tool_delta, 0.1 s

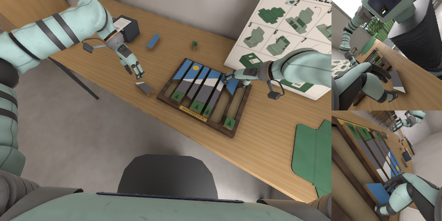R 293 404 306, 10 98 18, -85 -1 52, 41, tips 12 12 105, 20 66 106, 5 66 105. L -137 362 330, 0 100 0, -85 0 52, 31, tips 13 -18 105, 20 -61 106, 5 -61 105. Base. Camera 1240, -1 91 41, 100 1 0

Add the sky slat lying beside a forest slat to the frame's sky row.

R500499499500500500503t500500500i500504500m500501500 L515487499500500511510t500505500i500495500m500495500 B500500500
